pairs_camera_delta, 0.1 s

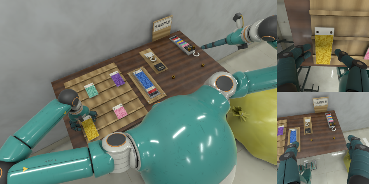R 353 -219 717, -21 -12 97, 93 -34 16, 126, tips 0 -75 146, 12 74 147, -12 74 147. L -261 157 817, 2 57 82, 88 -40 26, 63, tips 0 41 145, 12 -40 147, -12 -40 147. Base. Camera 811, -3 -56 -83

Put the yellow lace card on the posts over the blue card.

R: position x=+0 y=+0 z=+0 | L: position x=+2 y=+7 z=+8 rotation rx=+0.0 ry=-0.3 rz=-0.4 grip=+1 thumb thumb_x=+0 thumb_y=+0 thumb_z=+0 index index_x=+0 index_y=-1 index_z=+0 middle middle_x=+0 middle_y=+0 middle_z=+0
